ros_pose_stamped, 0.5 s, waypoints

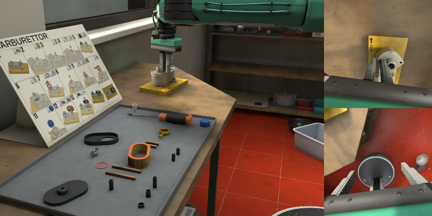R 487 -118 258, 0 0 -100, 0 -100 0, 110. L 698 134 92, 1 1 -100, 100 3 1, 13. Base. Camera -62 1171 404, 56 -75 -34, -80 -60 1
right_pose: {position: {x: 0.4874, y: -0.1179, z: 0.2585}, orientation: {x: 1.000, y: 0.000, z: -0.001, w: 0.000}}
right_gripper: {position: 0.1100}
left_pose: {position: {x: 0.6979, y: 0.1336, z: 0.0918}, orientation: {x: 0.696, y: 0.718, z: 0.005, w: 0.001}}
left_gripper: {position: 0.0126}
base: {forward: 0.0000, left: 0.0000, turn_left: 0.000}

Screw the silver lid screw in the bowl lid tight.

right_pose: {position: {x: 0.4871, y: -0.1173, z: 0.2591}, orientation: {x: 1.000, y: 0.000, z: -0.001, w: 0.000}}
left_pose: {position: {x: 0.6979, y: 0.1336, z: 0.0898}, orientation: {x: 0.679, y: 0.734, z: 0.004, w: 0.000}}
left_gripper: {position: 0.0000}
base: {forward: 0.0001, left: 0.0000, turn_left: 0.000}
